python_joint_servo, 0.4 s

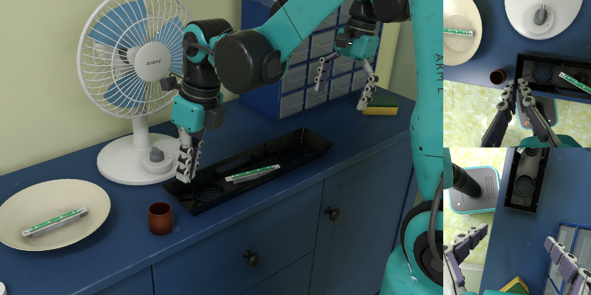R joints 37 15 138 14 94 -108, 380 -367 111, 8 23 -97, 95 -32 0, 116. L joints -16 19 136 -6 81 18, 501 67 105, 17 5 -98, 2 -100 -5, 5. Torso joints 114. Camera 37 644 599, 48 -71 -52, -83 -56 0
right.servo_j([0.648, 0.260, 2.407, 0.237, 1.646, -1.881])
right.gripper.move(0.116)
left.servo_j([-0.282, 0.338, 2.381, -0.099, 1.418, 0.310])
left.gripper.move(0.005)
torso.move(0.114)

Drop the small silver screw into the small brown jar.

left.servo_j([-0.169, 0.388, 2.417, -0.081, 1.408, 0.196])
left.gripper.move(0.000)
